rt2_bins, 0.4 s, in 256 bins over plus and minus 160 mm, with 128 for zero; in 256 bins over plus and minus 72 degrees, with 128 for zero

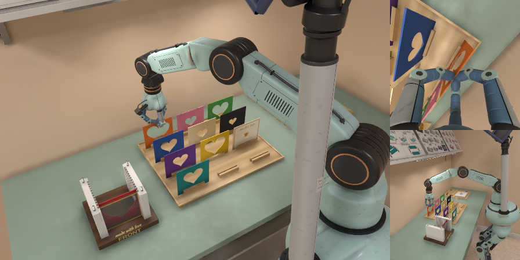R 616 236 106, 0 0 -100, 100 0 0, 0, tips 0 -10 132, 6 5 131, -6 5 132. Base. Camera -340 584 876, 69 -37 -62, -49 -87 -4

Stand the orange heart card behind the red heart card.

0 122 134 178 128 128 128 255 128 128 128 128 128 128 128 128 128 128 128 128
